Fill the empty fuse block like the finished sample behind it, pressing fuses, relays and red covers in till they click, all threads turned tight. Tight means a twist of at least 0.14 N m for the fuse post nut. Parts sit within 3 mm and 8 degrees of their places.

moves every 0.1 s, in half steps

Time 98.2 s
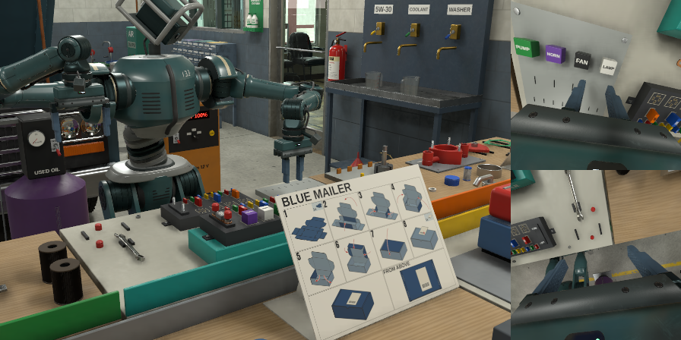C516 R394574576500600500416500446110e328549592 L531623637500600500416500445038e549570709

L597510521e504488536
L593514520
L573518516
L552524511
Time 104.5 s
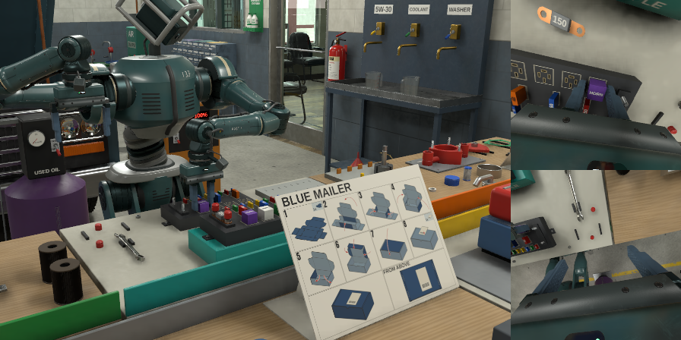C516 R394574576500600500416500446110e328549592 L466630599501600499416500445038e517577654

hold
hold
L500478500e501484496
L505456503e505472495
L530458514e528476514
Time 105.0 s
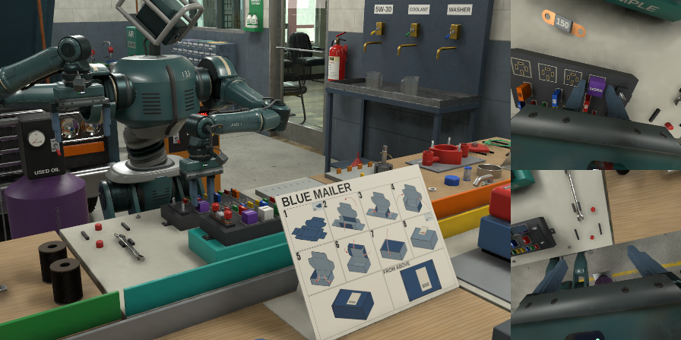C516 R394574576500600500416500446110e328549592 L467626599501600500416500445038e518574654

L559472526
L584486535
L595492540
L600498543
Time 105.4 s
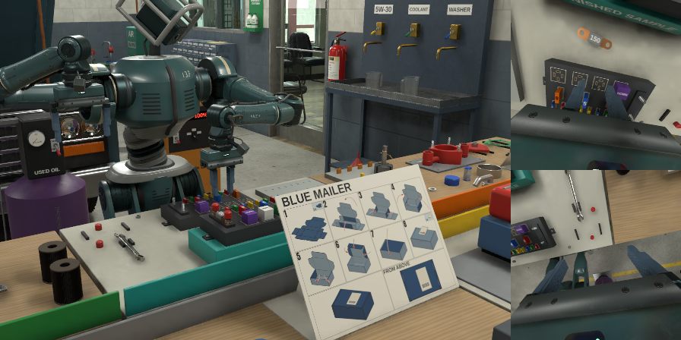C516 R394574576500600500416500446110e328550592 L483621606501600499416500445038e530573665

L599500541
L599504541e552492575
L597504542e546490576
L599506541e540492577
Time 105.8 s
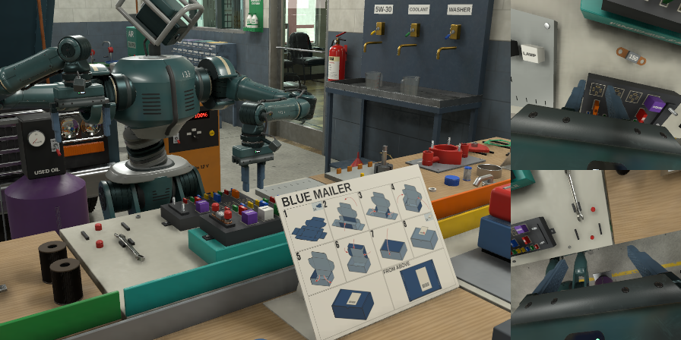C516 R394574576500600500416500446110e328550592 L504622615500600499416500445038e541571681

L600510543
L597514542
L593516539
L574520530
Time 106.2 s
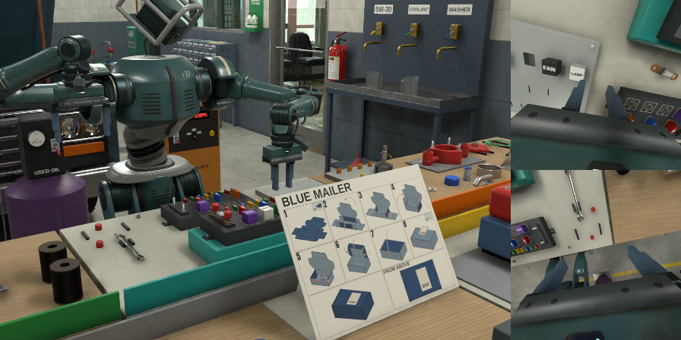C516 R394574576500600500416500446110e328549592 L525624624500600500416500445038e547571696

L552524521
L527516512
L509506504
hold
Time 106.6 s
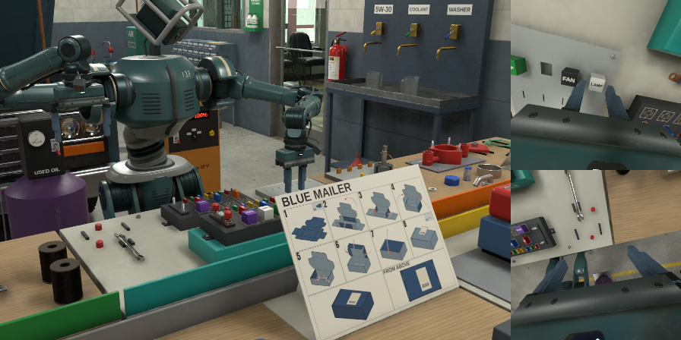C516 R394574576500600500416500446110e328549592 L532628628500600500416500445038e548572701

hold
hold
hold
L498520498
L498538498
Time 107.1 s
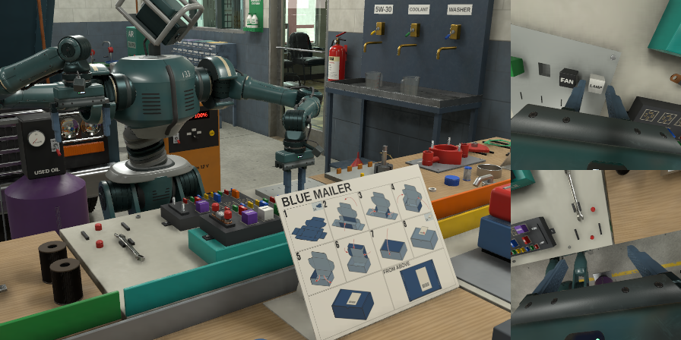C516 R394574576500600500416500446110e328549592 L532631627500600500416500445038e548572701

L500536500
L502520500
L500510498
hold
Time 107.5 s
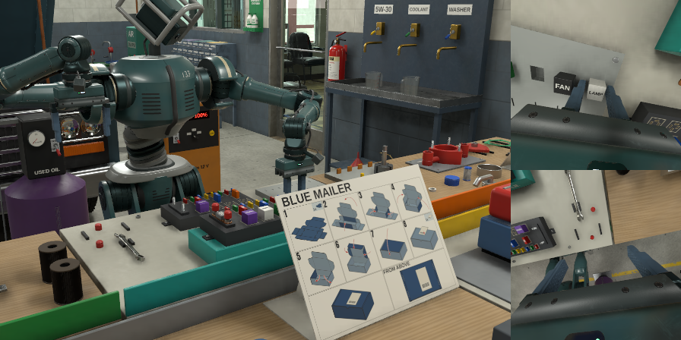C516 R394574576500600500416500446110e328549592 L532635627501600500416500445038e547575701

hold
L500498500500500500480
hold
hold
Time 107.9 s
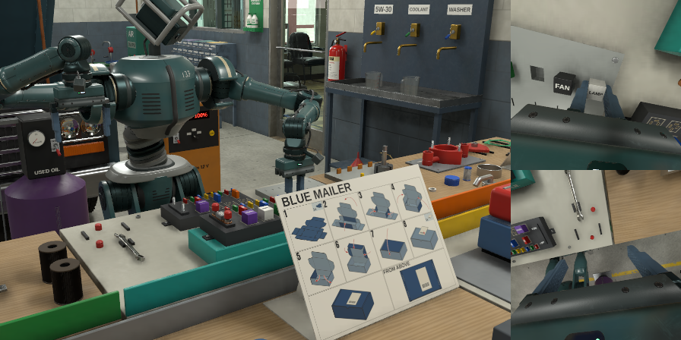C516 R394574576500600500416500446110e328549592 L532635627501600500416500445028e547575701

hold
hold
hold
L500470502
L496444499e505470497
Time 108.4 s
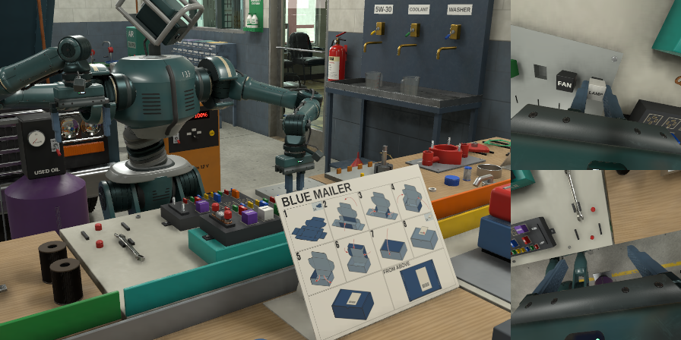C516 R394574576500600500416500446110e328549592 L532632627501600500416500445027e547574701

L469444489e500476480
L440464479e494488462
L417480469e485500444
L406488464
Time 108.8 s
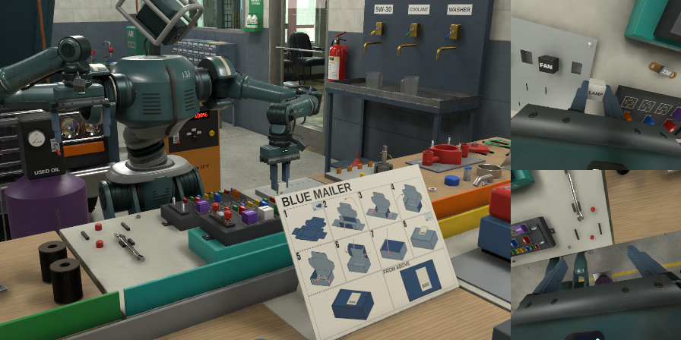C516 R394574576500600500416500446110e328550592 L518623622501600500416501445027e546571694

L401492461
L401496461
L399500461
L399502461
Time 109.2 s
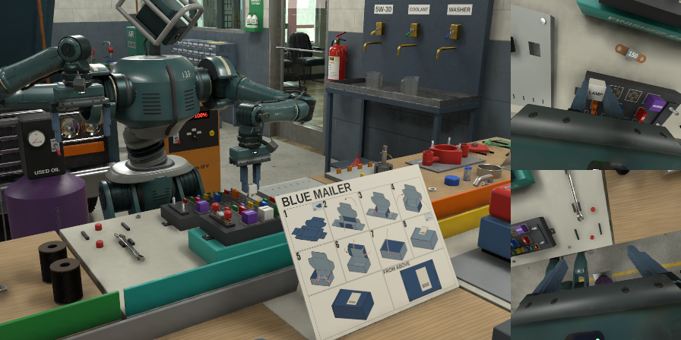C516 R394574576500600500416500446110e328550592 L497623613501600500416501445027e539573678

L399506461e451506429
L406510464e448504434
L424514470e453506447
L444518480
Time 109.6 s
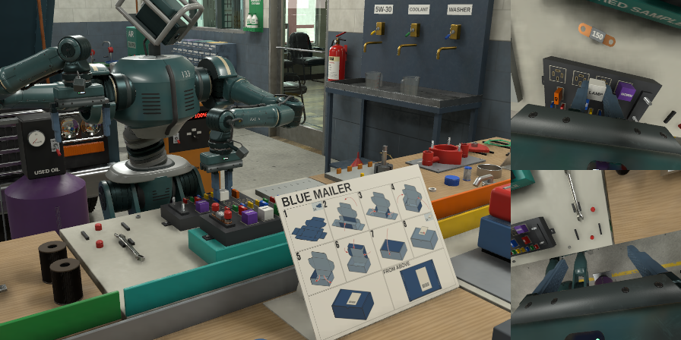C516 R394574576500600500416500446110e328549592 L478625606501600500416501445027e528574663

L471512490
hold
hold
L502500500
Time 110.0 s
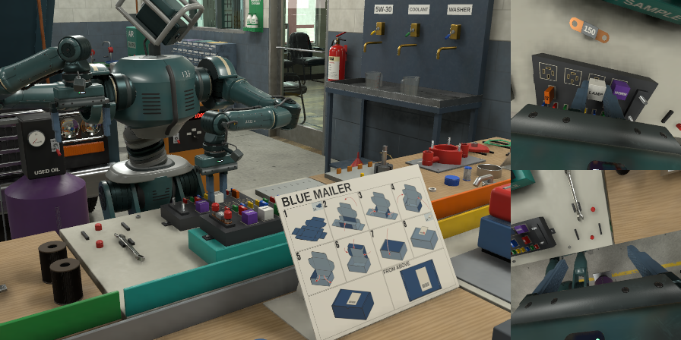C516 R394574576500600500416500446110e328549592 L476626606501600500416500445027e526575661

L500502500
L500506500
L502512500
L502518500
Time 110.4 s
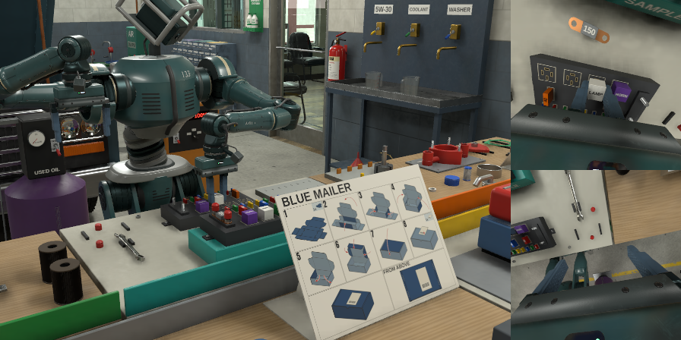C516 R394574576500600500416500446110e328549592 L476628605501600500416500445027e526576661

L502524500
L502532500
L502544500
L502542500
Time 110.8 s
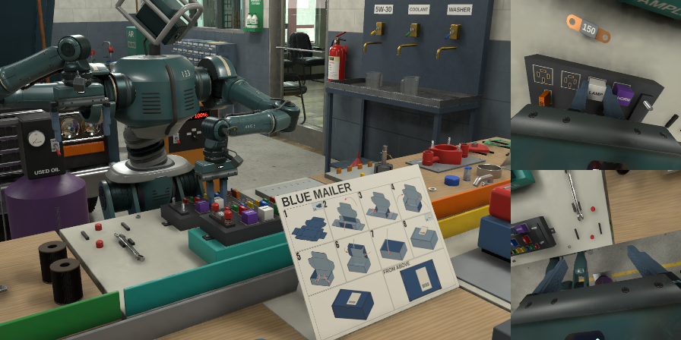C516 R394574577500600500416500446110e328549592 L476630606501600499416500445027e525577662

L502532500
L502518500
L502502500
L502498500
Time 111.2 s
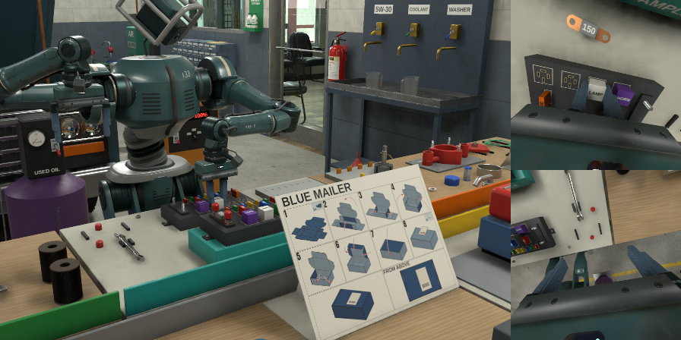C516 R394575577500600500416500446110e328550592 L476630606501600499416500445027e526578662

hold
hold
hold
L502498500502500500511
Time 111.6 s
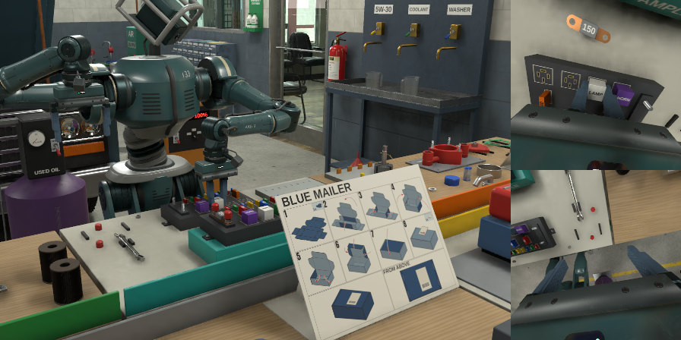C516 R394574576500600500416500446110e328549592 L476630606501600499416500445027e526578662

hold
hold
hold
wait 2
L500476500
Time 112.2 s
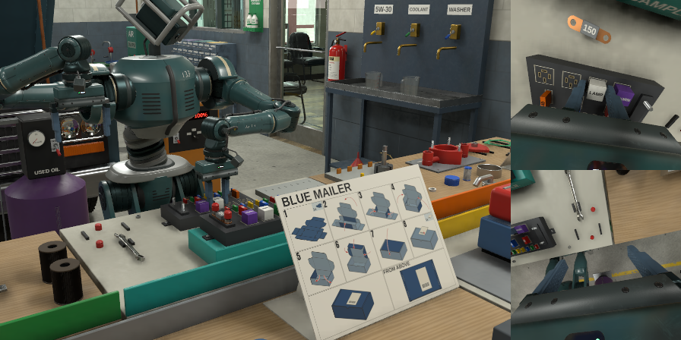C516 R394574576500600500416500446110e328549592 L476630606501600500416501445038e525577662

L505456503
L530458516
L562476529e545482543
L585486540e558484565
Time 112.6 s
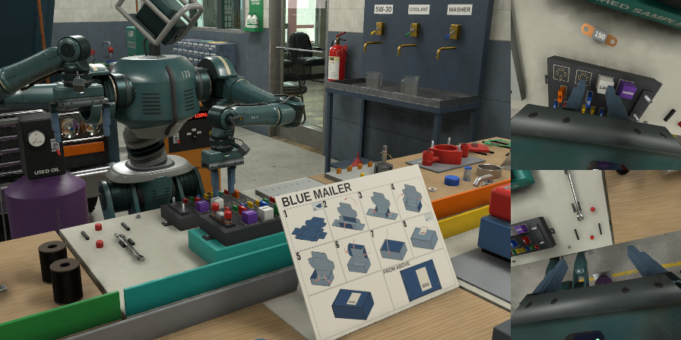C516 R394574576500600500416500446110e328549592 L483622609501600500416501445038e531573666

L596492546
L599496550
L601500549
L599500548
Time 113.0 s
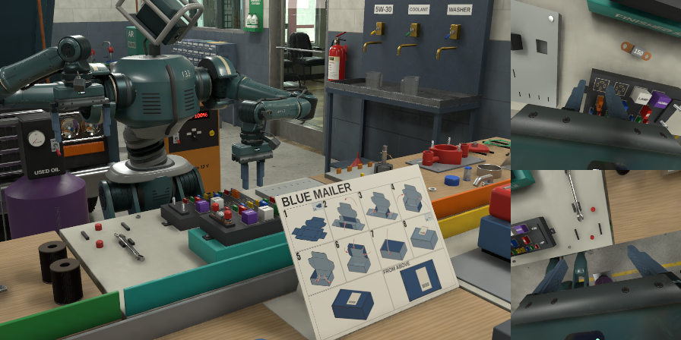C516 R394574576500600500416500446110e328549592 L504621619500600500416500445038e542572683

L601500549
L599502548
L601504547e522488579
L599506548e517484574
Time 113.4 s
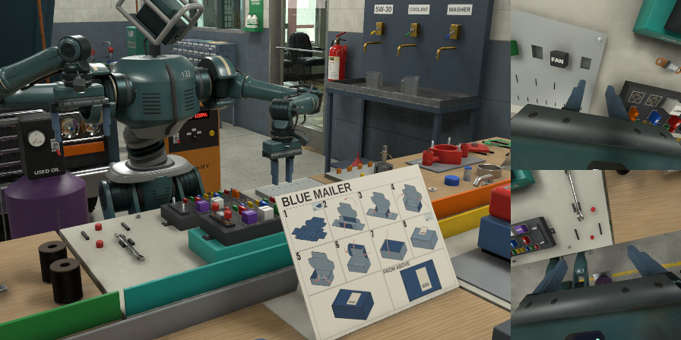C516 R394574576500600500416500446110e328549592 L525622629500600500416500445038e548570701

L599506548
L599506548
L599508548
L601512547
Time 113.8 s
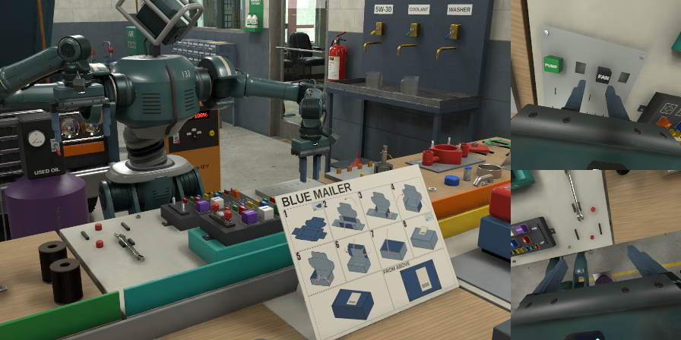C516 R394574576500600500416500446110e328549592 L544623639500600500416500445038e550568715

L594514545
L578518536
L555522527
L528514514
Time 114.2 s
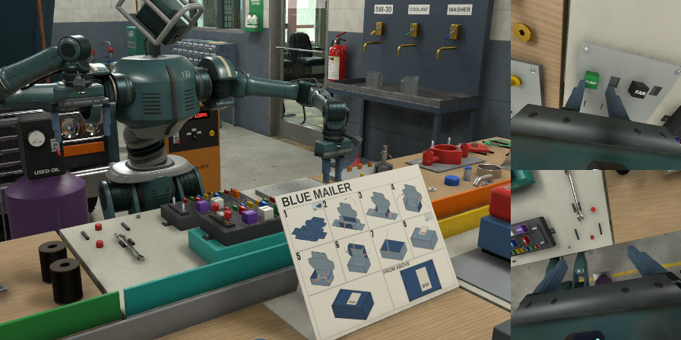C516 R394574576500600500416500446110e328549592 L563627648500600500416500445038e549568722

L509504504
hold
hold
L500522500
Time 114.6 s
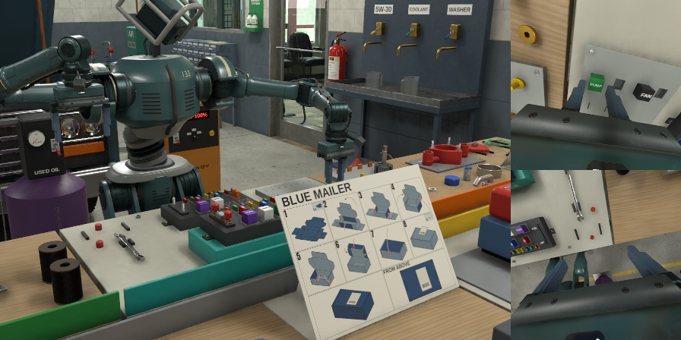C516 R394574576500600500416500446110e328549592 L565628649501600500416501445038e549568722

L500542500
L500540500
L500522498498500500500
hold
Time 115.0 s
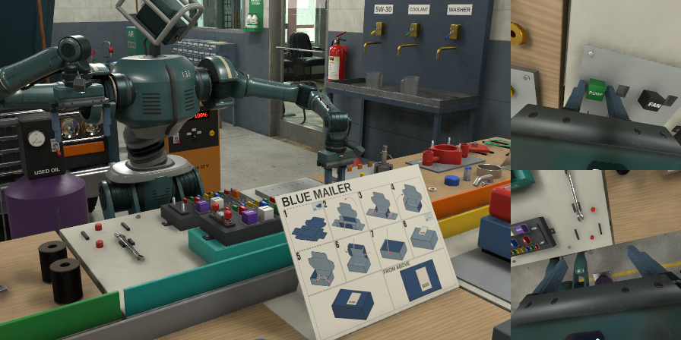C516 R394574576500600500416500446110e328549592 L565634649500600500416501445038e549571722

hold
hold
L500500500500500500480
hold
hold
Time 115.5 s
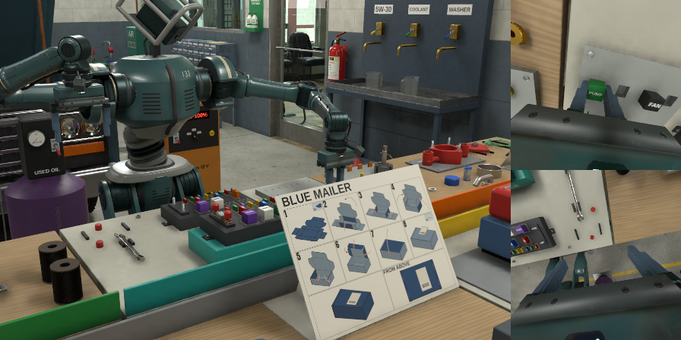C516 R394574576500600500416500446110e328549592 L565635649501600500416500445027e549571722

hold
hold
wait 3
L500470500e502484502
L496442499e504476499
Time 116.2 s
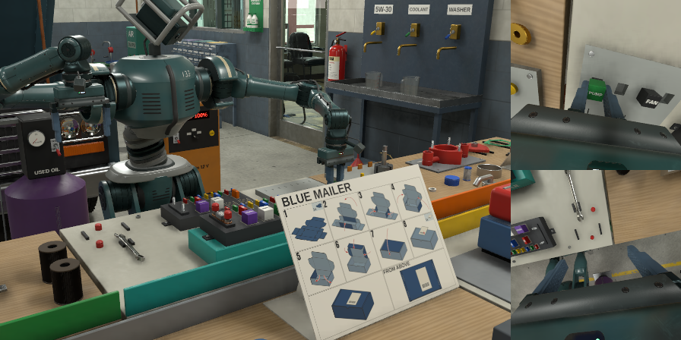C516 R394574576500600500416500446110e328549592 L565630649501600500416500445027e549569722

L468442487
L441460474
L418474461
L404482456
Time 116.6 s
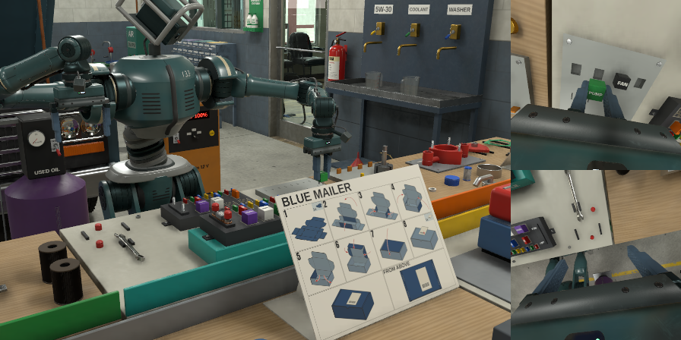C516 R394574576500600500416500446110e328549592 L551622642501600500416500445027e550567719

L397488453
L399492453e498504443
L397496453e493504434
L397498453e490504428
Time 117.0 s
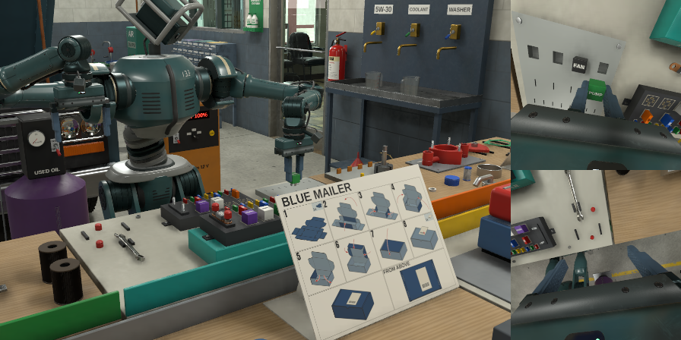C516 R394574576500600500416500446110e328549592 L529621632501600500416501445027e549569706

L397502453
L397502453
L399502453
L397506453
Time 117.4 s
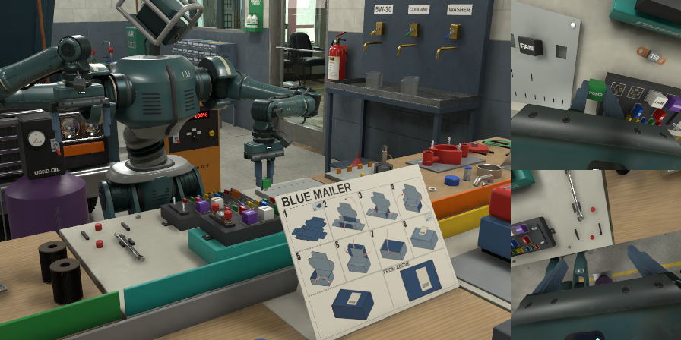C516 R394574576500600500416500446110e328549592 L510621623501600500416500445027e545571689

L399510453
L404514456
L422520464
L445524475
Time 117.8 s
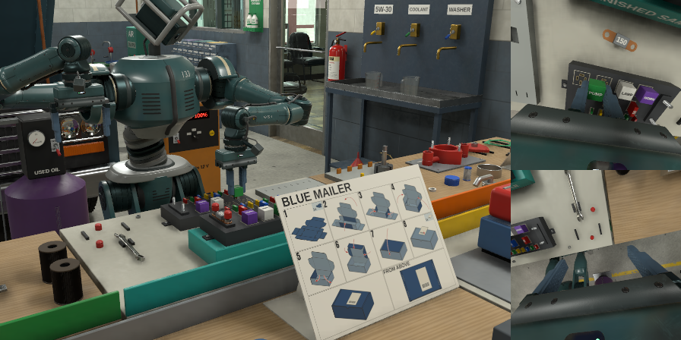C516 R394574576500600500416500446110e328549592 L488625613501600500416501445027e535575673

L471516488
hold
hold
L502500500
hold
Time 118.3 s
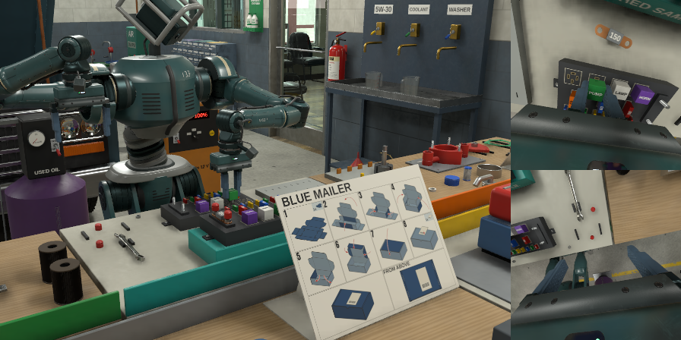C516 R394574576500600500416500446110e328549592 L486626612500600500416500445027e533576670

L502504500
L502510500
L502518498e500500500
L500524498
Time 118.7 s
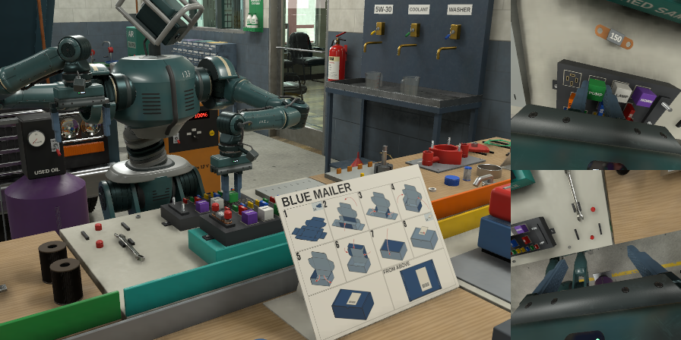C516 R394574576500600500416500446110e328549592 L486628612500600500416500445027e533576670

L502534500
L502544500
L502544500
L502536500
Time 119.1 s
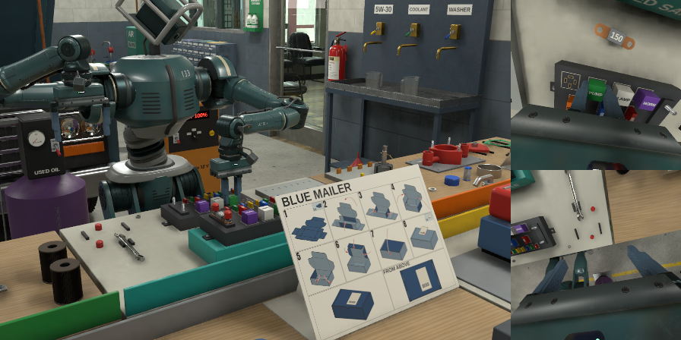C516 R394574577500600500416500446110e328549592 L486630612501600499416500445027e533577670

L502518500
L502502500
L502498500
hold
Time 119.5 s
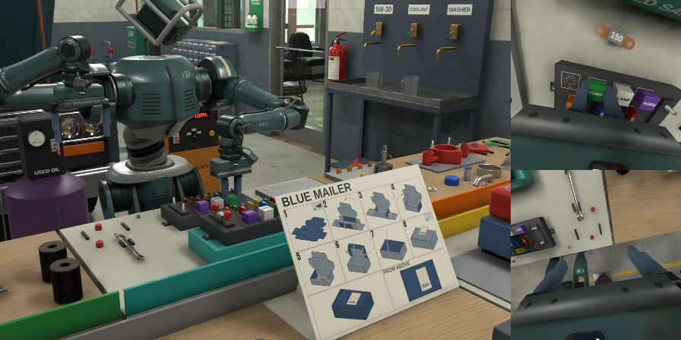C516 R394574576500600500416500446110e328550592 L486630612501600499416500445027e533577670

hold
hold
L502498500502498500511
hold
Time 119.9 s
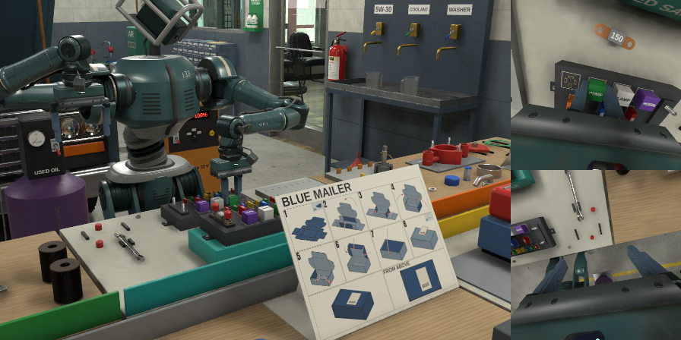C516 R394574576500600500416500446110e328549592 L486630612501600500417501445033e533577670

hold
hold
hold
hold
L500476500
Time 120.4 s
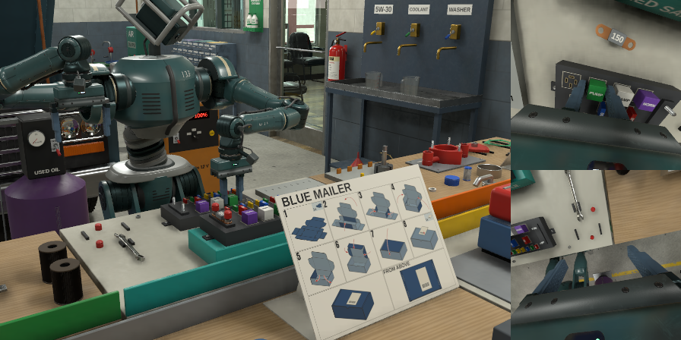C516 R394574576500600500416500446110e328549592 L486630612501600500417501445038e533577670

L505456503
L531458511
L561472525
L586484534
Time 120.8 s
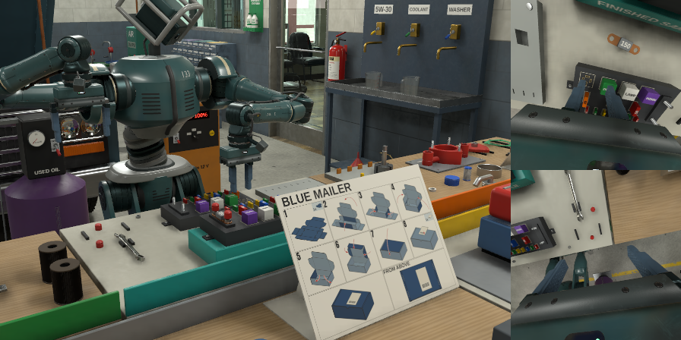C516 R394574576500600500416500446110e328549592 L495622615501600500417501445038e537573674

L599492537e543486574
L603500540e541486581
L603504540e534486580
L601506539
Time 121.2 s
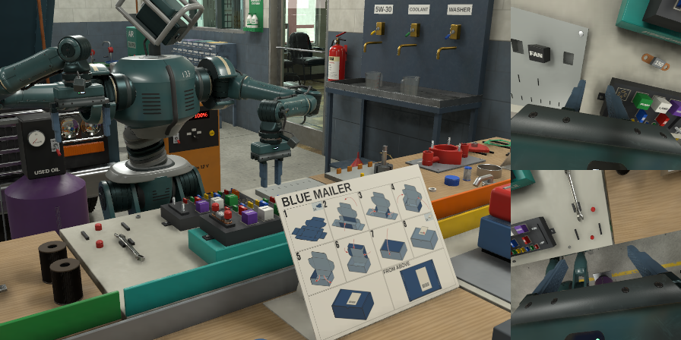C516 R394574576500600500416500446110e328549592 L517622624501600500417500445038e545570691

L601508539
L601514539
L599518539500500500500
L579524532
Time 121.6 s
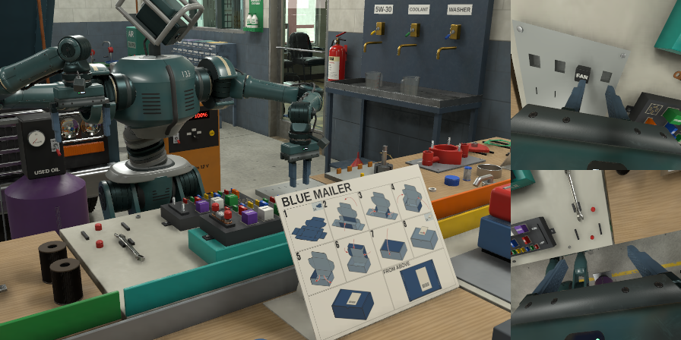C516 R394574576500600500416500446110e328549592 L538625633500600500417500445038e549570705

L554526521
L526516508
L509506502
hold
hold
